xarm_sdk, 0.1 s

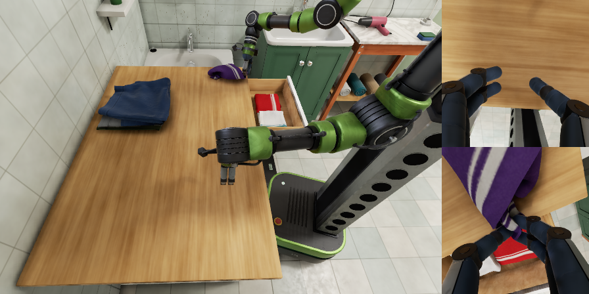R 529 -346 883, 0 1 -100, -4 -100 -1, 0, tips 0 -11 146, 12 4 147, -12 4 146. L 452 327 952, 0 0 -100, 29 -96 0, 36, tips 0 27 146, 12 -26 147, -12 -26 147. Base. Camera 380 705 1564, 15 -60 -78, -96 -28 3
right.set_servo_cartesian([528.8, -346.4, 883.4, -179.7, -0.1, -2.5])
right.set_gripper_position(0)
right.move_thumb(0.0, -10.6, 145.6)
right.move_index(11.5, 4.4, 146.6)
right.move_middle(-11.5, 4.2, 146.5)
left.set_servo_cartesian([451.7, 326.9, 952.3, -179.8, -0.1, 16.9])
left.set_gripper_position(243)
left.move_thumb(0.0, 27.3, 145.8)
left.move_index(11.5, -25.7, 146.7)
left.move_middle(-11.5, -25.9, 146.6)
base.move(0.0, 0.0, 0.0)

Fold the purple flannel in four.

right.set_servo_cartesian([528.0, -343.1, 903.6, -180.1, -0.3, -2.5])
right.move_thumb(0.0, 14.2, 131.8)
right.move_index(11.5, -13.9, 136.9)
right.move_middle(-11.5, -14.0, 136.4)
left.set_servo_cartesian([452.0, 327.1, 952.2, -179.9, 0.0, 16.9])
left.set_gripper_position(245)
left.move_thumb(0.0, 27.5, 145.9)
left.move_index(11.5, -25.6, 146.7)
left.move_middle(-11.5, -26.5, 146.5)
base.move(-0.2, -0.1, 0.0)
